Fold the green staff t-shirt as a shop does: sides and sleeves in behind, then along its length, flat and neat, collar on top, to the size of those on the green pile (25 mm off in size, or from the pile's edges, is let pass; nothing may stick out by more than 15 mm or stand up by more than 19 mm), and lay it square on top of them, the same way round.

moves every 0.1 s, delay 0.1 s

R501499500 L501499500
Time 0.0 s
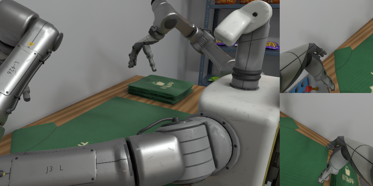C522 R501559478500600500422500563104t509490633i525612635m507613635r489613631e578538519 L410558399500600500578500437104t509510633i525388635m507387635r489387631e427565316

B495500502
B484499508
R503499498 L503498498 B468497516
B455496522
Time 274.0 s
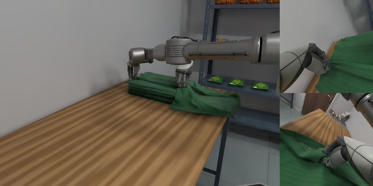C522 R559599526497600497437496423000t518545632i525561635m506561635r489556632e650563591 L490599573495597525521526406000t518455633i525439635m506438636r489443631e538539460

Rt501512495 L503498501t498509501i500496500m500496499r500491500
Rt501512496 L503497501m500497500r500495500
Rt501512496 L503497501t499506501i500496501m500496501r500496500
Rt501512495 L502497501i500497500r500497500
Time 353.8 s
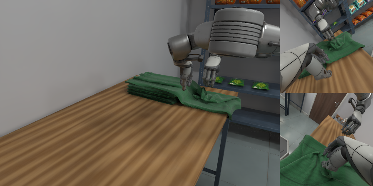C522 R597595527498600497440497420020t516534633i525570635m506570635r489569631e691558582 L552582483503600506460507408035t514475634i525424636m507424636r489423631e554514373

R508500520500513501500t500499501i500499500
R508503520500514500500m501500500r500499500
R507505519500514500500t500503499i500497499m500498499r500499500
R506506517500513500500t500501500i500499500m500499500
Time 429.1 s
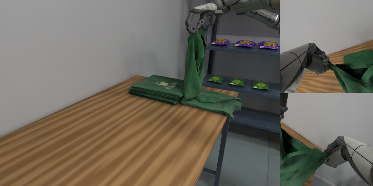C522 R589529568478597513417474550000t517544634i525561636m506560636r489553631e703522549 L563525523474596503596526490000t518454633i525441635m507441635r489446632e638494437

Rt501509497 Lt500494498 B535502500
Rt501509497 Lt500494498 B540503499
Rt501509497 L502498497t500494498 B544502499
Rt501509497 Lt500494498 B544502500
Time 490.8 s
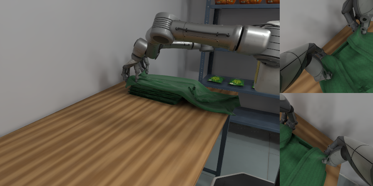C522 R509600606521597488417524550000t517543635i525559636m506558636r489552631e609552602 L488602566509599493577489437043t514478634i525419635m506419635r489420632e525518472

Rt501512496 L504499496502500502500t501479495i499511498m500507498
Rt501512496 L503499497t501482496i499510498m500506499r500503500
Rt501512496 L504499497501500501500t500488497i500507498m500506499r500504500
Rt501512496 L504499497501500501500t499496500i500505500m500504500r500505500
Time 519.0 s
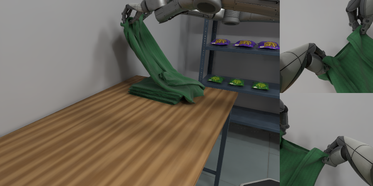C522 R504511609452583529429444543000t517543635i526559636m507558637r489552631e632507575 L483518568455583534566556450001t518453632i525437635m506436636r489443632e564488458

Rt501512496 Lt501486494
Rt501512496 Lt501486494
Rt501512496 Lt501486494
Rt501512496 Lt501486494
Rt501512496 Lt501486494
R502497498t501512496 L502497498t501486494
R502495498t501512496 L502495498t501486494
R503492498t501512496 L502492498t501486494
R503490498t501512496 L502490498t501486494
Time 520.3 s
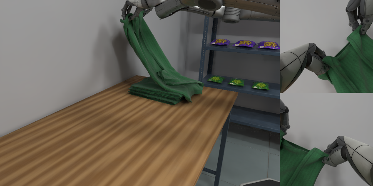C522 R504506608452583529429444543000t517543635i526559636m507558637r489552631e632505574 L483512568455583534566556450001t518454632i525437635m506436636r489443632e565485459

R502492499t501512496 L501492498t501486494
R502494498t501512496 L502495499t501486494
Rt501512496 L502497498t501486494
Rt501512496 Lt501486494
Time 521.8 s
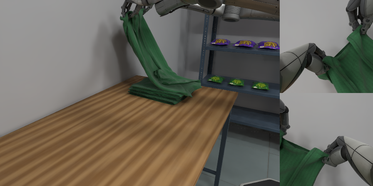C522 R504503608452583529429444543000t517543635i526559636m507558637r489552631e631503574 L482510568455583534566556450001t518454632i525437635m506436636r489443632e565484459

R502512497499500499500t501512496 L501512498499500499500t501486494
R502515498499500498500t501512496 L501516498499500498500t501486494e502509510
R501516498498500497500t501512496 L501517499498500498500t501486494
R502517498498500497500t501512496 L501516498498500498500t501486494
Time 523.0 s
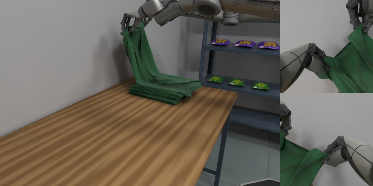C522 R506523607463590522423457546000t517543635i526559636m507558637r489552631e631509573 L482530567466590526572543445001t518454632i525437635m506436636r489443632e566490463

R515505492497500495500t502514495 L513504491497500495500t501485494
R515499491497500495500t502516495i498490497m499493497 L514499491497500496500t501485494
R516496491497500495500t502518493i498489496m499493496 L515496491496500496500t501485494
R516494490497500495500t502520492i497488495m499492496 L516494490496500496500t501485494e502487498
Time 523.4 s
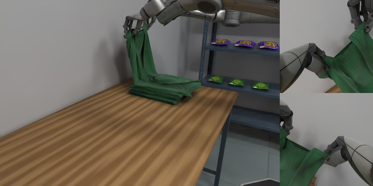C522 R511526603469593518420464548000t517543635i526559636m507558637r489552631e634510578 L487533564471593522574536444001t518454632i525437635m506437636r489443632e565487460

R517493490498500496500t503522492i497487495 L517493490497500496500t501485494
R518494490498500496500t503523491m499491496 L517493489498499497500t501485494
R518495489498500497500t503523491 L517494489498500497500t501485494
R517496489t503523491 L517497489t501485494
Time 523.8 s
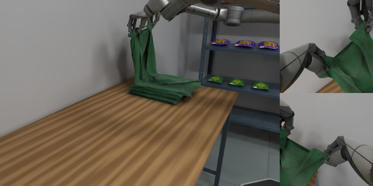C522 R518524599475595516418470549000t517543635i526559636m506558637r489552631e638509582 L494531560476595518576530443001t518454632i525437635m506437636r489443632e565481455

R517498490t503523491 L516498490t501485494
R517499491t503523491 L516498490t501485494
R517500490t503523491 L517499490t501485494
R517500490t503523491 L516500490t501485494e499495492
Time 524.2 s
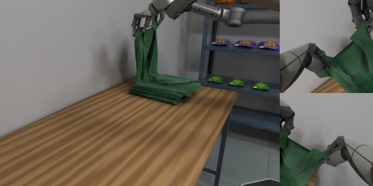C522 R524524595475596515418471550000t517543635i526559636m506558637r489552631e642511587 L500530557477596517577528442001t518454632i525437635m506436636r489443632e563477449

R517500489t503523491 L516501490t501485494
R517501490t503523491e508503507 L516501490500500500500t501485494
R516501490t503523491e509502507 L516502490t501485494
R516502490500500500500t503523491 L516502490500500500500t501485494
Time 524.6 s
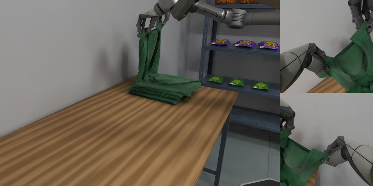C522 R531524591475596515418471550000t517543635i526559636m506558637r489552631e647514591 L506531553477596517577529442001t518454632i525437635m506436636r489443632e562474443

R517503490t502521492i497488495m500492496 L516502490t501485494m500508497
R516503490501500501500t503522492 L514503491501500501500t501485494
R514502492t503523491i497487495 L513503492t501485494
R510502494t503523491 L510503493t501485494i498512496
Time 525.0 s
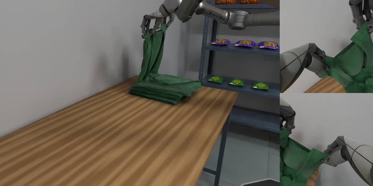C522 R537525588474595515418470549000t517543635i525559636m506558637r489552631e651516594 L512532549476595518576530443001t518454632i525437635m506436636r489443632e561474438

R507502495500499500500t502520492i498488495 L508502496500500501500t501485494
R504501497t502514495i498491497m500494497 Lt501485494
R503500498500500500500t501512496i498493497 L502499498500500500500t501485493m500509496
Rt501512496 Lt501484493
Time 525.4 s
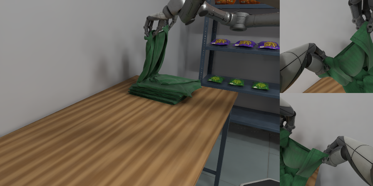C522 R540527586474595516418469549000t517543635i526559636m506558637r489552631e653518595 L515533548475595518576531443001t518454633i525437636m506437636r489443632e561475436

Rt501512496 Lt501484493r500501500
Rt501512496 Lt501484494
Rt501512496 Lt501484494
R500499500t501512496 L501499500t501484493
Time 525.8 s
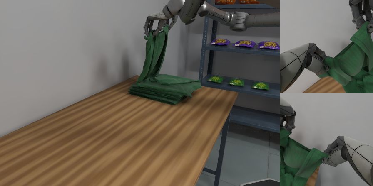C522 R541527586474595516418469549000t517543635i525560636m507558637r489552631e653518595 L515533547475595518576531443001t518454632i525438635m507437636r489444632e561475436

Rt501512496 L500499500t501484493i498512495
R500498500t501512496 Lt501484493
Rt501512496 Lt501484493
Rt501512496 Lt501484493
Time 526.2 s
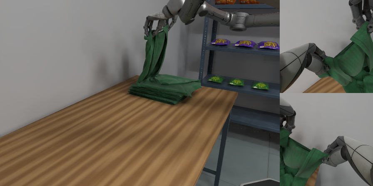C522 R540527586474595516418469549000t517543635i525560636m507558637r489552631e653518595 L515533548475595518576531443001t518454633i525438635m507437636r489444632e561475436

Rt501512496 Lt501484493
Rt501512496 Lt501484494
Rt501512496 Lt501484494
Rt501512496 Lt501484493
R502500498t501512496 L502499499t501484493
R504501497500500501500t501512496 L504500498t501484493
R507503496501500501500t501512496 L506502496501500501500t501484493
R509504495501500502500t501512496 L508505494t501484493
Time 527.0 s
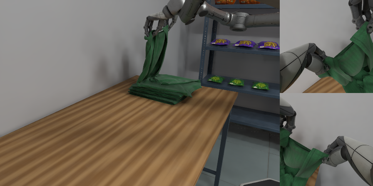C522 R540527585473595516418469549000t517543635i525560636m507558637r489552631e653518595 L515533547475595518576531443001t518454633i525437635m507437636r489444632e561475436

R511506493501500502500t501512496 L510507493501500502500t501484493e497506496
R512508492501500502500t501512496 L512508492502501502500t501484493e497505495
R513509492501500502500t501512496 L513509492502500502500t501484493
R513510491501500502500t501512496 L512510492t501484493
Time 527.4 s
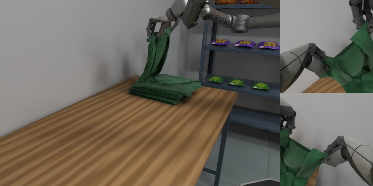C522 R544530583471594517419466548000t517543635i525560636m507558637r489552631e656522597 L519536545473594520575534443001t518454632i525437635m507437636r489444632e559476433

R513511491501500502500t501512496 L512510492501500502500t501484493
R513510492501500502500t501512496 L512510492502500502500t501484493
R513510492501500501500t501512496 L512510492t501484493
R512511492501500501500t501512496 L512510493501500502500t501484493
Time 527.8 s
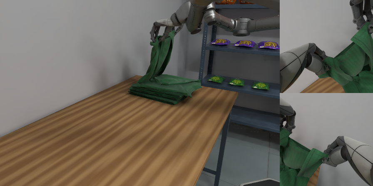C522 R549534580468593519421462548000t517543635i525560636m507558637r489552631e660527599 L523541542470593522574537444001t518454632i525437635m507437636r489444632e558480429

R512511492502500502500t501512496 L512511493501501502500t501484494
R512511493t501512496 L511511493501500502500t501484494
R512512493501500502500t501512496e508509502 L510511493502500501500t501484493
R511512493501500502500t501512496 L511512493502500502500t501484493
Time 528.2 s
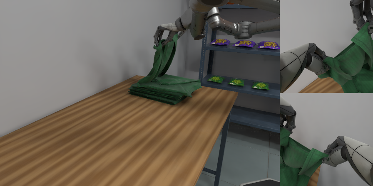C522 R554539577465591521421460547000t517543635i525560636m507558637r489552631e664531599 L528545539467591524573540445001t518454633i525437635m507437636r489444632e557483427

R511512493501500502500t501512496 L511512493t501484493
R511512493501500502500t501512496 L511512494501500502500t501485493e498509500
R511513493501500502500t501512496 L510512494t501485493e499509502
R511513494501500502500t501512496 L510513494501500502500t501484493e498511500
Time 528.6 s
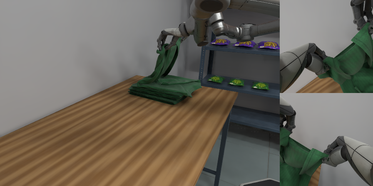C522 R558544574462590522423456546000t517543635i525560636m507558637r489552631e667536600 L531550537465590526572544446001t518454632i525437635m507437636r489444632e556488425

R511513494501500501500t501512496 L510513494501500502500t501484494
R510513494501500501500t501512496 L509512494502500502500t501484494
R510514494501500502500t501512496 L509514494t501484494
R510514494501500502500t501512496 L509514494501500501500t501484493
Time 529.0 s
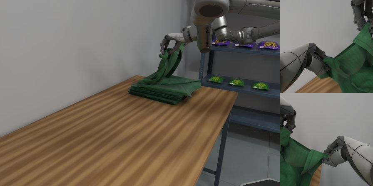C522 R562550572460589524424454546000t517543635i525560636m507558637r489552631e671541600 L535556535463588528571547447001t518454632i525437635m507437636r489444632e555492425

R509513494501500502500t501512496 L509513495501500502500t501484493
R508512494t501512496 L508511495t501485493
R507510495501500501500t501512496 L507510496501500501500t501485493e499508501
R505507497501500501500t501512496e503503500 L505507497501500501500t501485494e500506502
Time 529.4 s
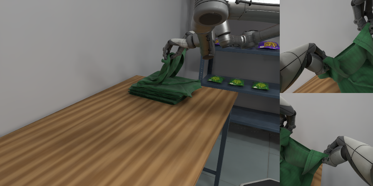C522 R565556570458587525425451545000t517543635i525560636m507558637r489552631e674546599 L538561533461587529570549447001t518454632i525437635m507437636r489444632e554498424

R504504498t501512496 L503504498t501484494e500506502
Rt501512496 Lt501484494e500504501
Rt501512496 Lt501484494
Rt501512496 Lt501485493
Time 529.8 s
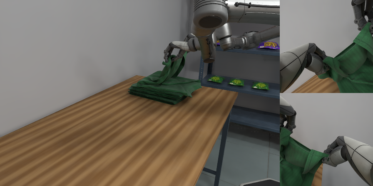C522 R567558569457587525426450545000t517543635i525560636m507558637r489552631e675547599 L539564532460587530569550448001t518454632i525437635m507437636r489444632e554500425

Rt501512496 Lt501485493
Rt501512496 Lt501485493
Rt501512496 Lt501484494
Rt501512496 Lt501484494
R501500499t501512496 L502500499t501484494
R503502499501500501500t501512496 L503501499501500501500t501485493
R505505498t501512496 L505503498t501485493
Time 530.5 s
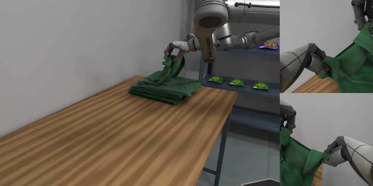C522 R567558569457587525426450545000t517543635i525560636m507558637r489552631e675547599 L540564532460587530569550448001t518454633i525437635m507437636r489444632e554500424

R507507498501500502500t501512496 L507506497501501502500t501485493
R508508497501500502500t501512496 L508508497502501502500t501484494
R509511497502500503500t501512496 L509510497502501502500t501484494e499511501
R510512497502500503500t501512496 L509511497502501503500t501484494e499511503
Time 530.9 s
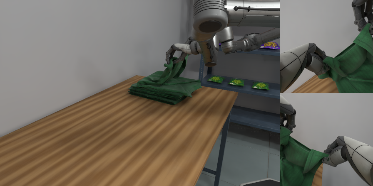C522 R569562569455585527427448544000t517543635i525560636m507558637r489552631e678550599 L542567531458585532568553449001t518454632i525437635m507437636r489444632e554503424

R510513497502500503500t501512496 L509512496502501503500t501485494
R510513497502500503500t501512496 L509511496502501503500t501485493
R509514497502500503500t501512496 L509512496502501502500t501485493
R508513497501500503500t501512496 L509511497502501502500t501485494
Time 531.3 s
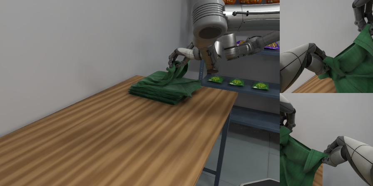C522 R573567568451582529429443542000t517543635i525560636m507558637r489552631e682555598 L545572530455582535565557449001t518454632i525437635m507437636r489444632e554508425

R508514497501500503500t501512496 L508512497502501503500t501484494
R508513497502500503500t501512496e509508498 L508512497502501503500t501484494e501513504
R509514497502500503500t501512496e509507498 L508512497503501503500t501485494e501513504
R508513498502500503500t501512496e509508498 L508511497503501503500t501485493
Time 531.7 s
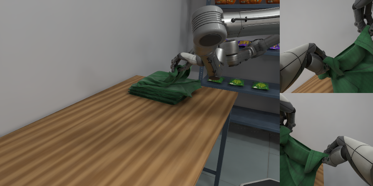C522 R576573567448579531432439541000t517543635i525560636m507558637r489552631e687559597 L548577529453579538562561450001t518454632i525437635m507437636r489444632e554514425

R508514498502500503500t501512496e509510497 L508512497502501503500t501485493
R508514498502500504500t501512496e509510496 L508512497502501503500t501485494
R508515497502500504500t501512496 L508512497503501503500t501485494
R507515497502500504500t501512496 L508512497503501503500t501485494
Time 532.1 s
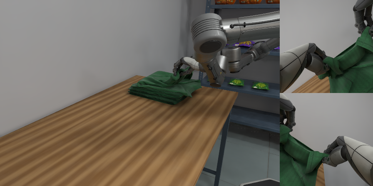C522 R579579566444576533435435539000t517543635i525560636m507558637r489552631e691563596 L551582528450576541558565451001t518454632i525437635m507437636r489444632e555519426

R507514497502500503500t501512496 L507512497503501503500t501485494
R507514498502500503500t501512496 L507513497503501503500t501485494
R506515498502500503500t501512496 L506513497503501503500t501485494e503513503
R505515497502500503500t501512496 L506513497502501503500t501485494e503512504
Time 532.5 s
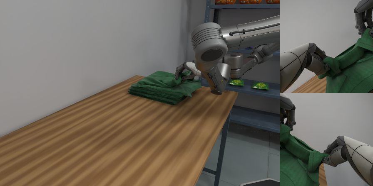C522 R581586565441572536438431537000t517543635i525560636m507558637r489552631e695568594 L554587528447572545555570453001t518454632i525437635m507437636r489444632e556526426

R505515497502500503500t501512496 L506512497502501503500t501485494e503512503
R504515497501500503500t501512496 L506512496502500502500t501485494e503513502
R503514497501500502500t501512496 L504512496t501485494e503511502
R503514497501500502500t501512496 L504512497501500501500t501485494
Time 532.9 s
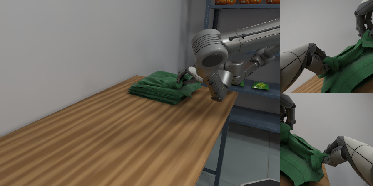C522 R583592565438569537441427536000t517543635i525560636m507558637r489552631e698571591 L556593526445569548552573455001t518454632i525437635m507437636r489444632e557531427

R503513498t501512496 L504511498501500502500t501485494
R502510498501500501500t501512496 L503509498t501485494
R502507498t501512496e498501499 L501506498501500501500t501485494
R501504498t501512496 L501503498t501485494
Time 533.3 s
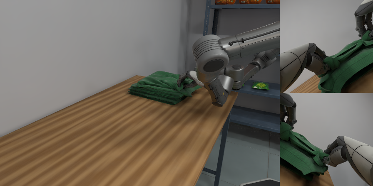C522 R583597564437567538442426534000t517543635i525560636m507558637r489552631e699574589 L557597526444567548551574456001t518454632i525437635m507437636r489444632e559536428

Rt501512496 Lt501485494
R500500499t501512496 L501500499t501485494
Rt501512496 Lt501485494
Rt501512496 Lt501485494
Rt501512496 Lt501485494
Rt501512496 Lt501485494
R503500499t501512496 L502499498500500499500t501485494
R505500498499500499500t501512496 L504499497499500499500t501485494
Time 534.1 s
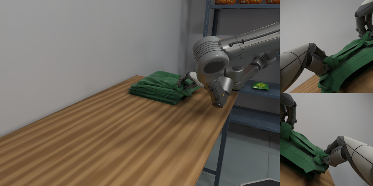C522 R583598564437567538442426534000t517543635i525560636m507558637r489552631e699574589 L557598526444567549550574456001t518454632i525437635m507437636r489444632e559537428

R506499497499500498500t501512496 L506500495498500498500t501485494
R506499497498500497500t501512496 L507499495498500497500t501486494i498512496
R505499498497500496500t501509497i499494498m500496498r500502500 L506498496497500496500t501488496i498510497m499508497
R503498498497500495500t500504498i499495498m500498498r500504500 L504498497496500496500t501489496e497490500
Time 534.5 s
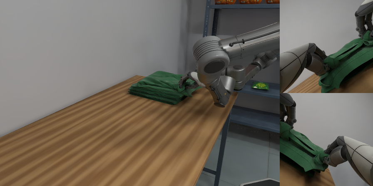C522 R585598563438569537440428536000t517543635i525560636m507558637r489552631e700574590 L559598524446569547553572455001t518454632i525437635m507437636r489444632e559537427

R502496499497500494500t500497499i500501499m500502498r500509500 L502497499495500495500t500492497i498508497m500506497r500498500
R501496499496500493500t500500499i500498500m500499499r500505500 L501496499495500494500t499500500i499504499m500503498r500496500
R501496499495500492500t500498500i500501500m500503499r500506500 L501496499494500493500t498509502i500497500m500497499r500491500
R501496499495500492500t500498500 L501496498494500493500t499506502i500500499m500500499r500495500
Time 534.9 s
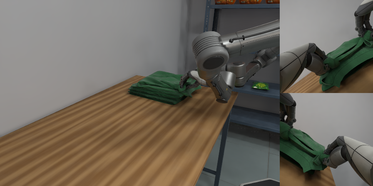C522 R586598562444576533435435539003t517541634i525560636m507559635r489559631e700572591 L560598523451576542557565450002t518455633i525438636m506437636r489442632e557532426

R501497499496500492500t499495500i499505499m500507499r500506500 L502497499494500493500t499509501i500496500m500496500r500494500
R501497499496500492500t500499500i499503499m500501500r500501500e492491505 L502497499494500493500t499503500i500499500m501500500r500499500e496485501
R501498499495500491500t500497500i500504500m500503501r500503500 L501498498493500492500t499504499i500496500m500497500r500496500
R502498499494500491500 L501498498493500492500t500500499i500499500m500499500r500499500
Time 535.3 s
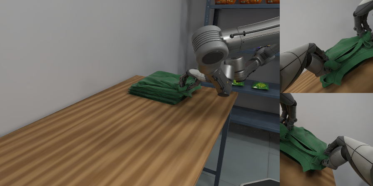C522 R587597562454584528428446543010t516537634i524563635m507564635r489564631e698570592 L561597523459584535564554445014t516465635i525435635m506435635r489435631e556527425

R502499499494500490500t499495500i500505500m500505500r500506500 L502499498493500492500t500503500i500497500m500496500r500496500
R501499499494500490500t500499500i500501500m500501500r500502500 L502498499492500491500t500501500i500499500m500498500r500498500
R501499499494500490500t499497500i500503500m500503500r500504500 L502499498492500491500t499505500i500496500m500495500r500495500e497481502
R502498499494500490500t500499500i500501500m500501500r500501500 L501499498492500491500t500501500i500499500m500499500r500498500
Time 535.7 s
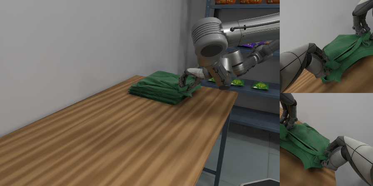C522 R588598561466592520421461547017t516534634i525568635m507567635r489568631e695567594 L562597522470592526569540440019t516467634i525432635m507431635r489432631e555521425

R502499499494500489500t499495500i500504500m500505500r500504500e488488506 L502499498492500491500t499504500i500496500m500496500r500496500
R502499499494500489500t500499500i500501500m500501500r500501500 L502498498492500491500t500501500i500498500m500499500r500499500
R502499499494500490500t499496500i500503500m500503500r500503500 L503499497492500491500t499505500i500495500m500496500r500495500
R503498498494500490500t499494500i500505500m500505500r500506500 L503499497492500491500t499507500i500494500m500494500r500493500
